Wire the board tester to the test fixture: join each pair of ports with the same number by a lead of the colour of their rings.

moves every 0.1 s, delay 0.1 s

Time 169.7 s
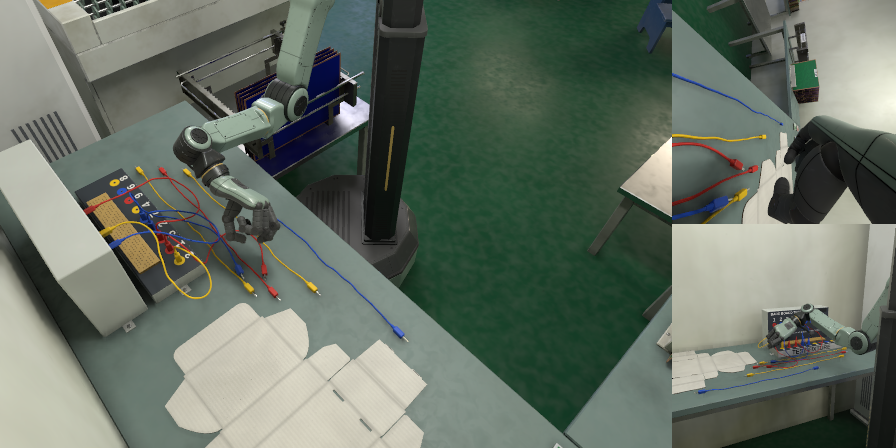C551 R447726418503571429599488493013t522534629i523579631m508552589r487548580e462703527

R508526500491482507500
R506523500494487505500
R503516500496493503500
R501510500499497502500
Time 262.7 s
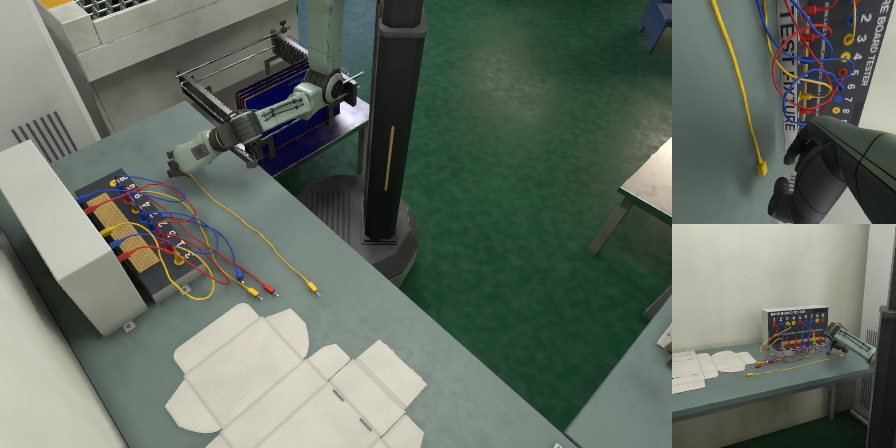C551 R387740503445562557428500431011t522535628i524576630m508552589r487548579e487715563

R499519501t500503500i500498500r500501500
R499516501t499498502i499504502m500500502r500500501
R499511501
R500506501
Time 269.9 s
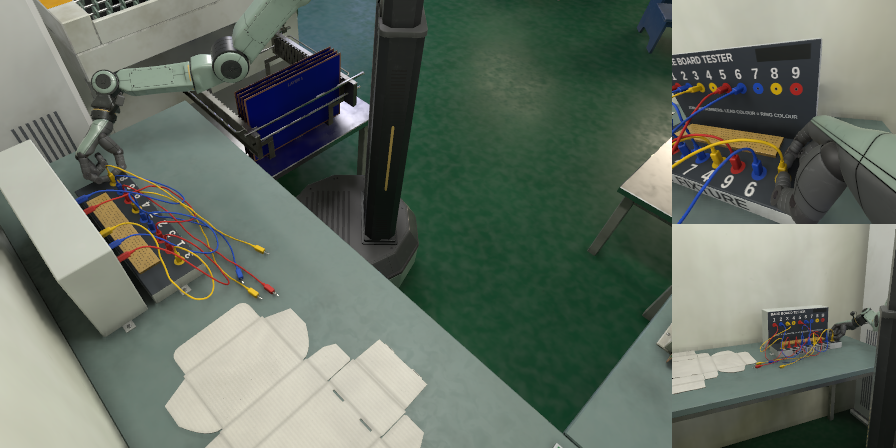C551 R342738485541578452425498434000t523543629i525569631m508554576r486552567e422688552

R500502500t502516492i503484490
R500501500t500502499i500498499
Rt500499500i500501500
R500500500
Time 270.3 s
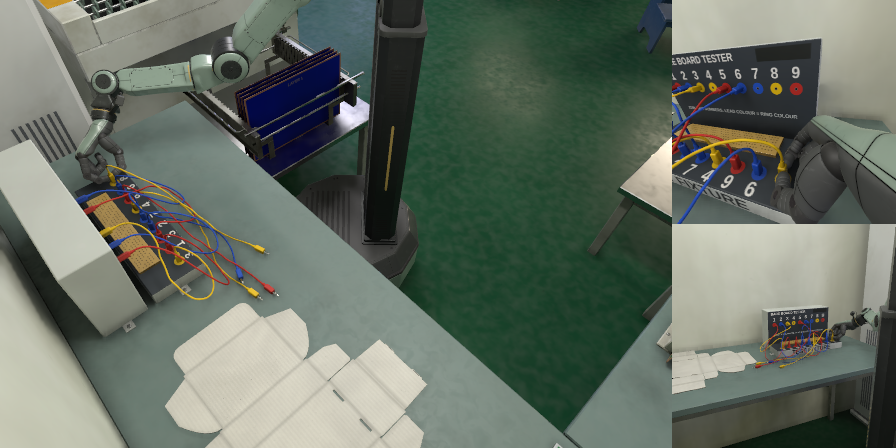C551 R342738485541578452425499434001t523542629i524569631m508554576r486552567e423688552

Rt500499500i500501500
R500499499t500499500i500501500
R500495499t500495500i500504500
R501491499t499495500i499505500m500499506r500498505
R501490499t499497500i499503500m500499507r501497508
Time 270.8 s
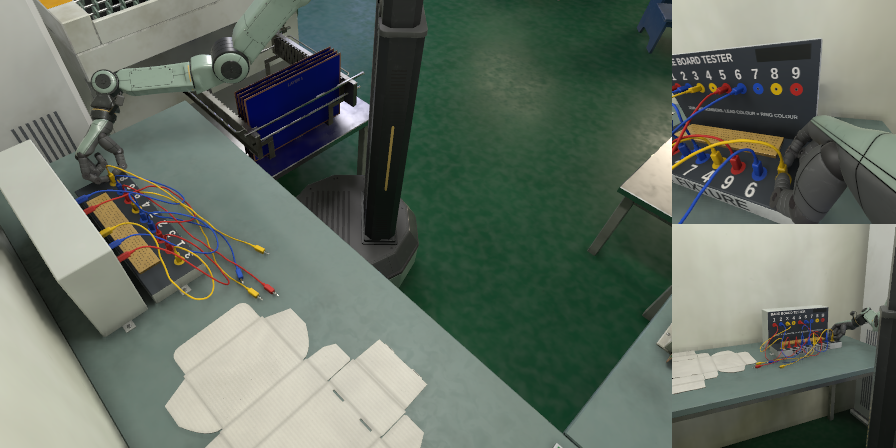C551 R342737484541578452425499434005t523539629i525572631m508554576r486552567e423689552

R502491499t499500500m500500507r501497508
R501494499t500501500m500500507r500499506
Rt500501500m500500506r500500504
Rm500500505r500500503
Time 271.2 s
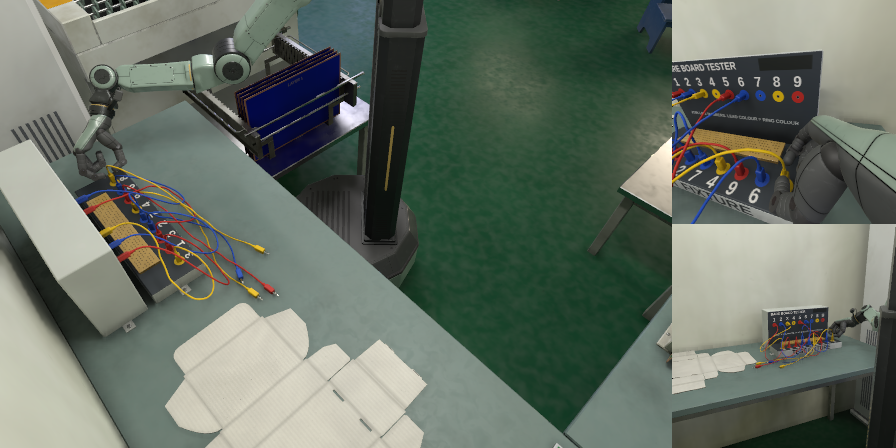C551 R343733484541578452425499434009t522537629i524575631m508553585r487548576e424689552

hold
Rt500501500i500498500
Rt500504500i501495500
Ri501494500
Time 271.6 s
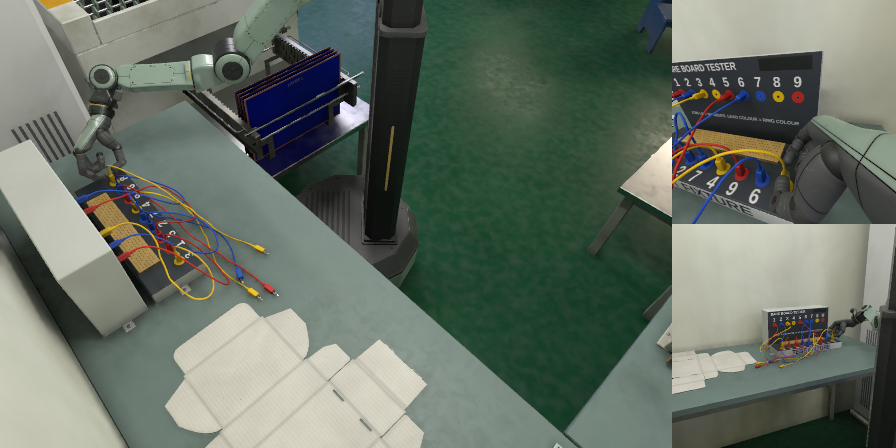C551 R343733484541578452425499434007t522538629i524574631m508553589r487548579e423689552

Rt500503500i501494500
Rt500503500i501494500
Ri501494500
Rt500503498i500495497
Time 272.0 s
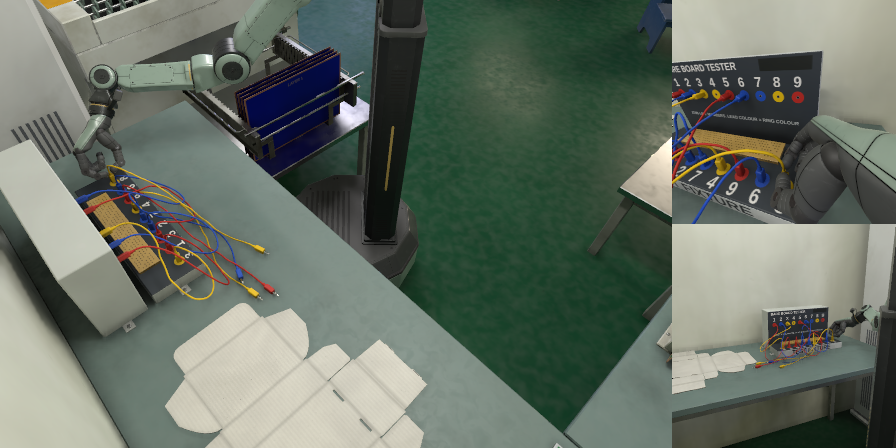C551 R343733484541578452425499434000t522541629i525568632m508553589r487548579e423689552

Rt502515491i503485489m500500497r500500498
Rt504526483i506476481m500499496r500500496
Rt505529481i507473479
Rt505531480i507472478m500500496r500500497
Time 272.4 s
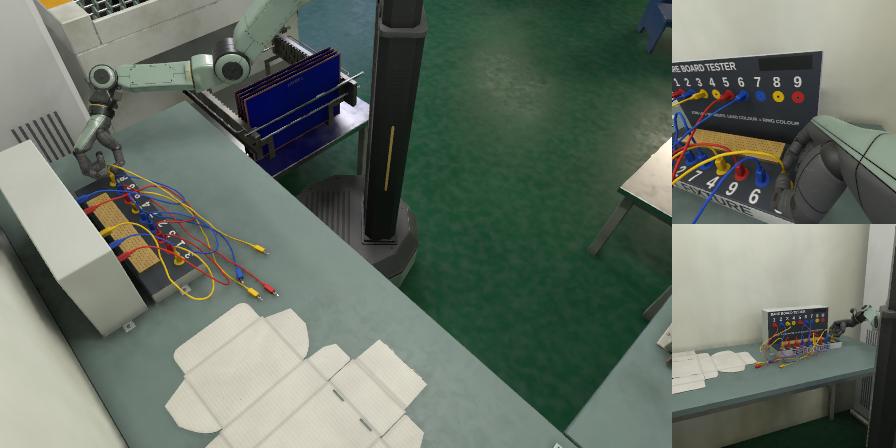C551 R343733484541578452425499434000t522541629i524567632m508552586r487549576e423689552

R500503501m500500496r500500497
R500507500i507471477m500500496r500500497
R500512500m500500496r500501497
R500516500m500500496r500501497
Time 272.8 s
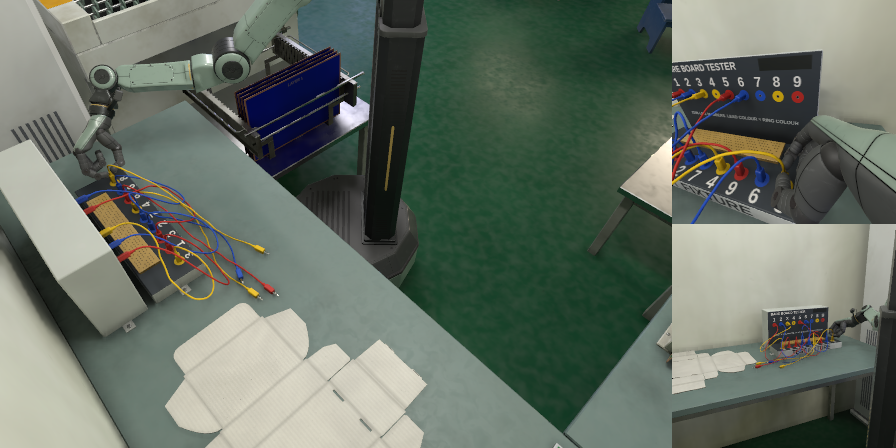C551 R343734484541578452425498434000t522541629i525567632m508552581r487549573e423689552

R500518500
R501521501m500501497r500501497
R502522500
hold
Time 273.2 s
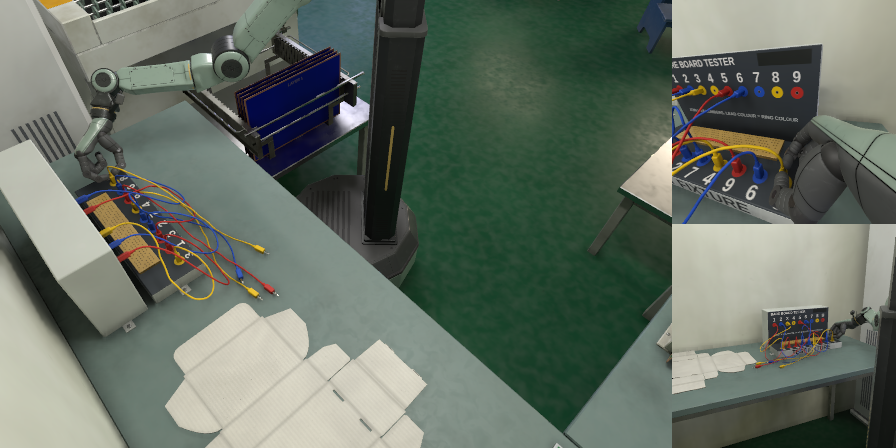C551 R342737484540578452425498434000t525541629i525568632m508553577r487550569e422688552

Rm500501499r500502499
hold
hold
R502510500
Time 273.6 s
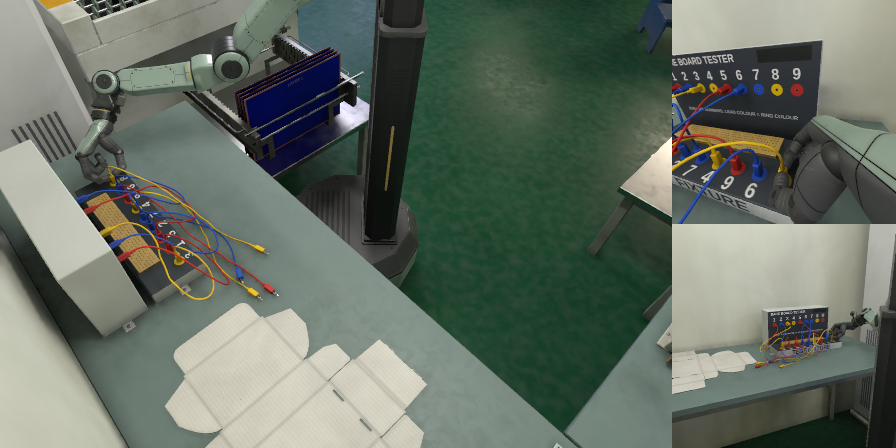C551 R342737484540578452425497434001t525541629i525568631m508554576r487552568e422688552

R502508500
R502507499
R502506499
R502505500
hold
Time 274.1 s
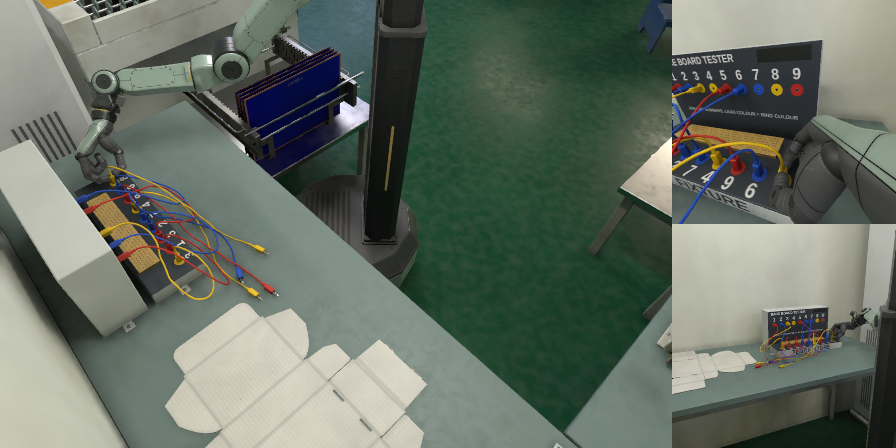C551 R342737484540578452425498434001t525541629i525568632m508554576r487552568e423689552

hold
Rt500517491i503483490
R502506499t501500500i500499500
Rt500499500i500501500
R502507499
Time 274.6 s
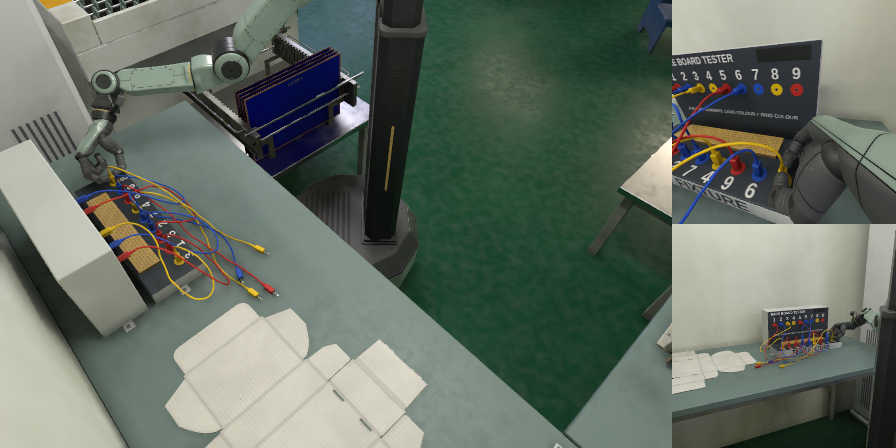C551 R342738484540578452425498434002t526541629i525568632m508554576r487552568e423689552

Rt500499500i500501500
R500501500t500499500
R499496502t499495500i499505500m500500501r500500501
R498491503t498491500i498510498m500499506r500498505
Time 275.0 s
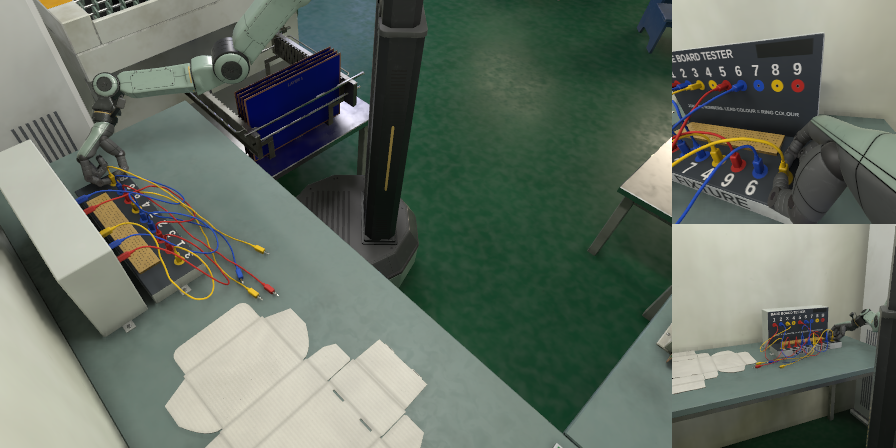C551 R343739484541578452425499434004t526539629i525570632m508554576r487552568e423689552

R496485505t498493500i499510498m500500507r500499506
R497480505t498498500i499505499m500500507r500499506
R502472503501499501500t499502500m500500507r500499506
R508465500501498501500t499502500i500499500m500499506r500498505
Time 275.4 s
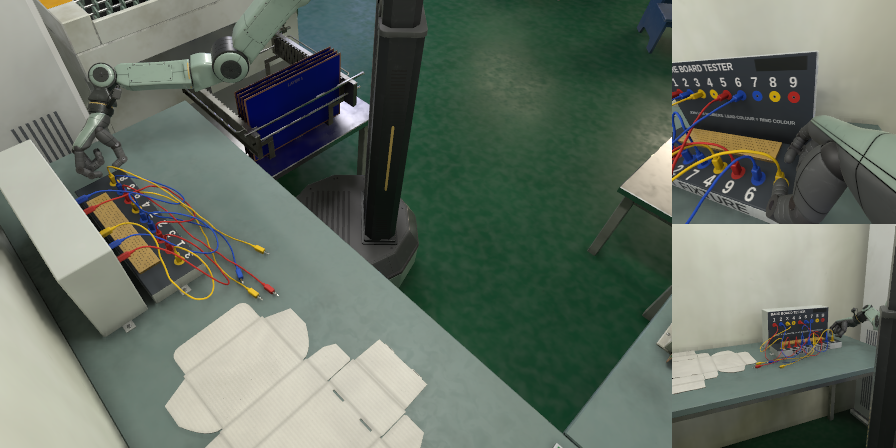C551 R342732486541578452425499434016t523532629i523580630m508554584r487551575e423688553

R516458494501498502500r500498504
R524454489502497502500i500499500
R529452486503496502500m500500501
R533453483503496502500
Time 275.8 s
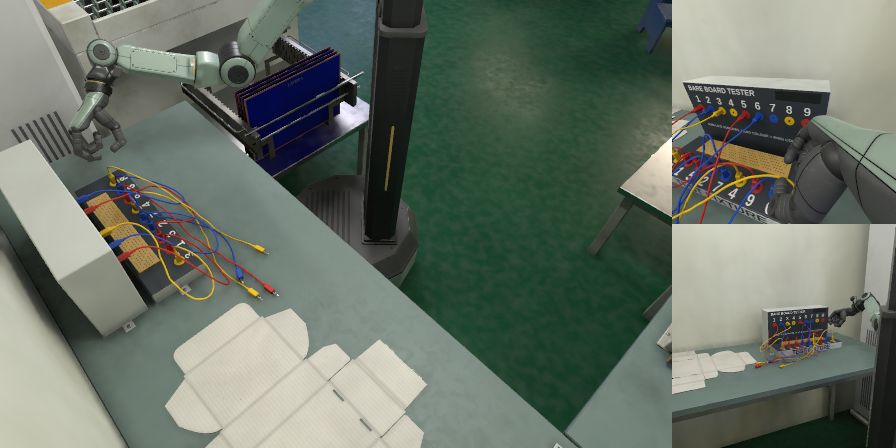C551 R349713483539581456427498431013t523534629i523579630m508553589r487548579e427692552

R537460481502496502500
R541468478502495502500
R546478476502495502500
R551487474503496502500
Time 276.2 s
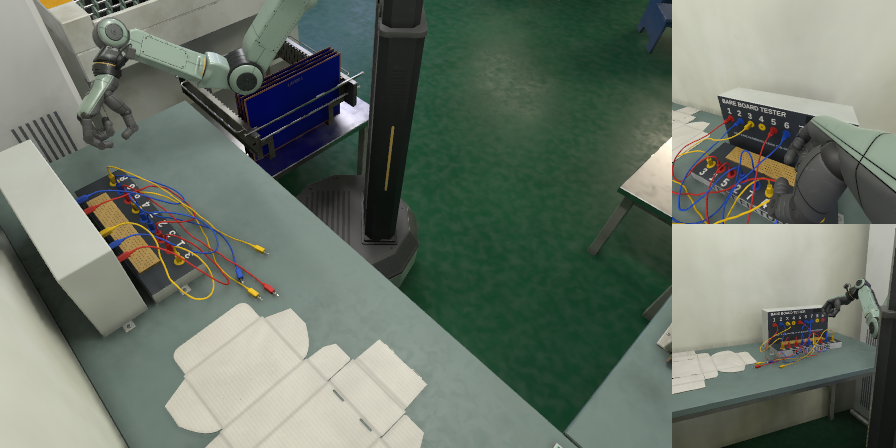C551 R366697475537584461431497427013t522534629i523579630m508553589r487548579e432694547

R554495472503496502500
R555498472502496502500
R556500472502496502500
R555501472502496502500
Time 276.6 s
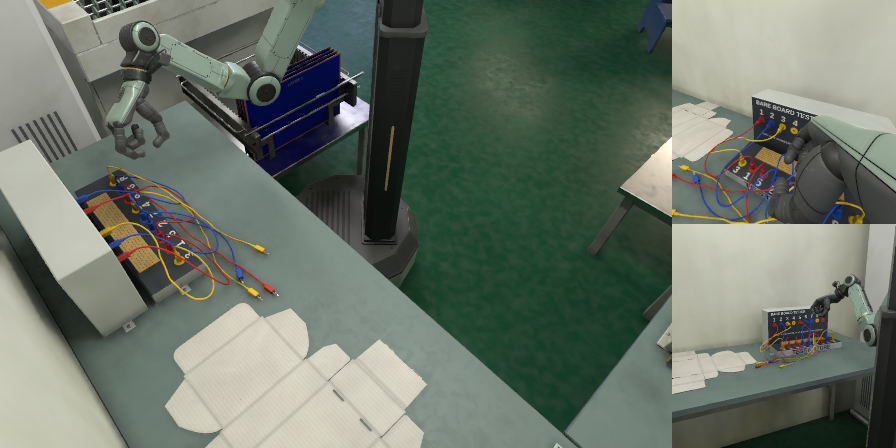C551 R390694463536587467435498424013t522534629i523579630m508553589r487548580e443700541

R553503473503496502500
R551508475503496502500
R545516477502496502500
R540525480502496502500
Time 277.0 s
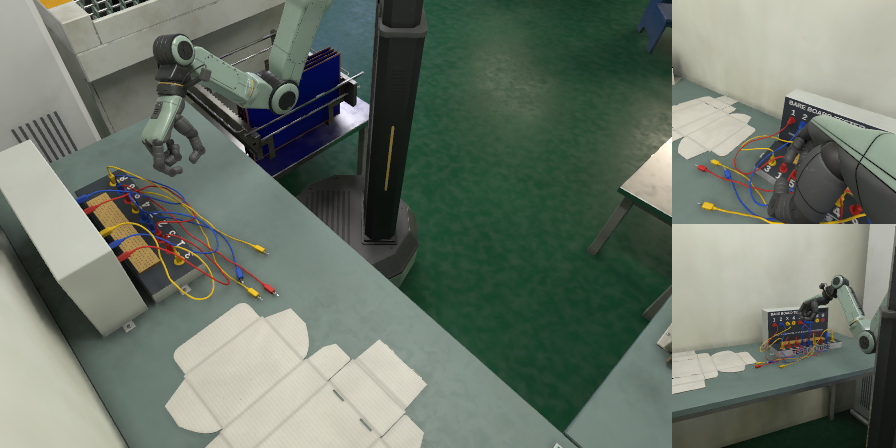C551 R413697451534590473439498420013t522534629i523579630m508553589r487548580e455704537

R534533483502496503500
R529541485502496503500
R527545486502496502500
R525546487502497502500
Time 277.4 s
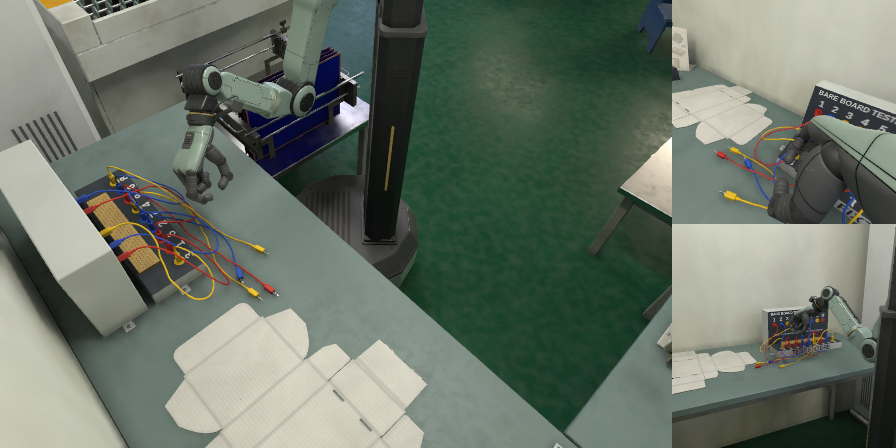C551 R427713444531592478444499417013t522534629i523579630m508553589r487548580e467708539

R523546489502497503500
R520544491502497503500
R516537493501498502500
R511529495500499501500
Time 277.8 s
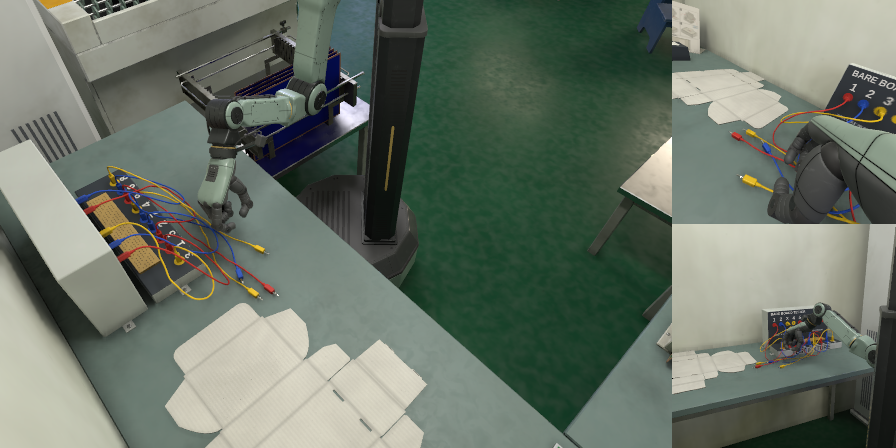C551 R437732440529594483448501414013t522534629i523579630m508553589r487548580e475711544

R505519497
R502512499
R500505500
R500501500500500500500
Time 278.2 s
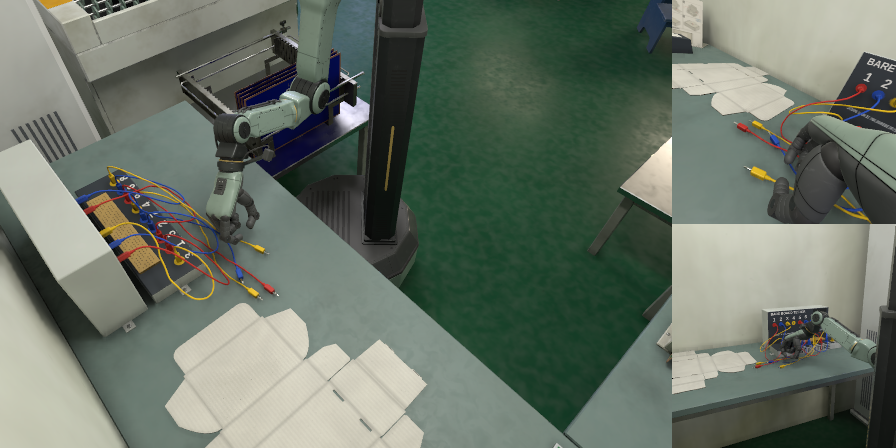C551 R439740438528594483449500414013t522534629i523579630m508553589r487548580e477712546

hold
hold
R503503498t500503500i500497500
R506507496t500505498i501495498m500500499r500500499
R510513494500499501500t500501500i500499500m499500500r500500501
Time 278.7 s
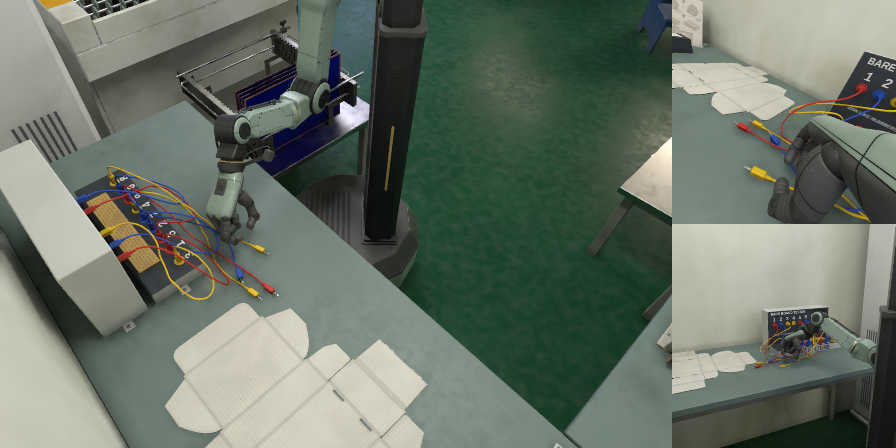C551 R439741438528594483449500414012t522534629i523578630m508553589r487548580e478712546

R513516492t500501499i500498499r500501500
R513517493500499500500t500507497i501493497m500500497r500501497
R509514495t500499500i500500501m500500501r500499500
R506510497t500498502r500499501
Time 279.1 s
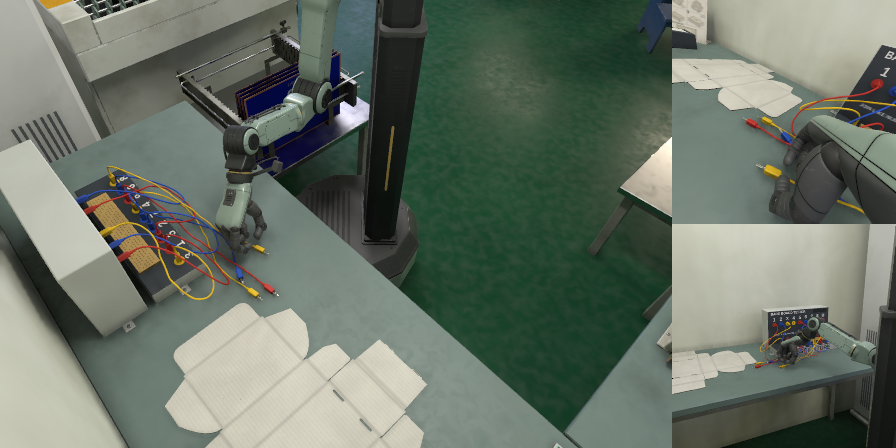C551 R444747435528595484450500413005t523539627i524574629m508553588r487549579e479712547

R503506498m500500502
R502504499
Ri500501500
hold
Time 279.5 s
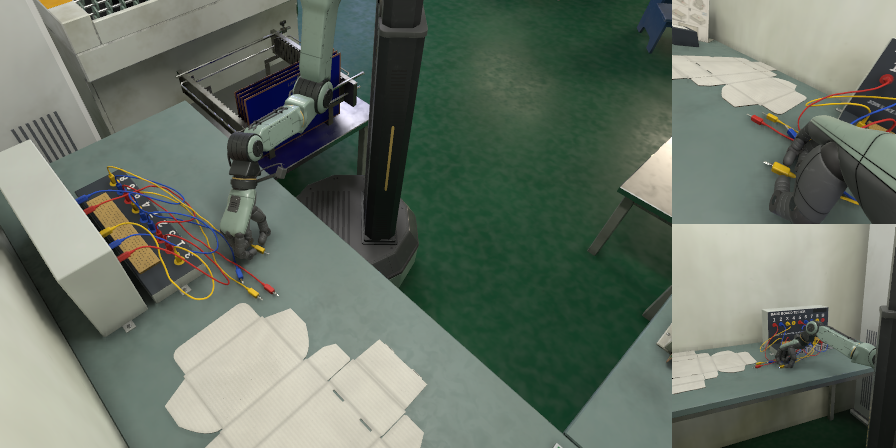C551 R446750434528595484450500413008t522537629i524576631m508553590r487548580e480713547

hold
Rt500502500i500498500
Rt500505500i500495500
hold
Ri501495500
Rt500502500i501495500
